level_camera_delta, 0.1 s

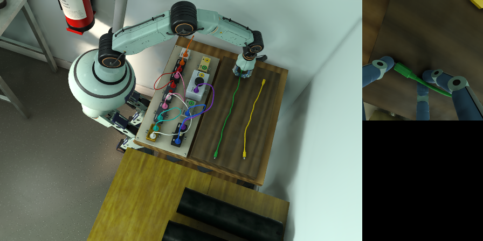R 403 1357 912, 1 100 1, -32 2 -95, 33, tips 0 -55 145, 7 4 146, -8 5 147. Base. Camera 2196, 7 90 43, 100 -8 0

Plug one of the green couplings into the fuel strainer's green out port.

R500501499504500499496t500505502i499500499m502499499 B500500500
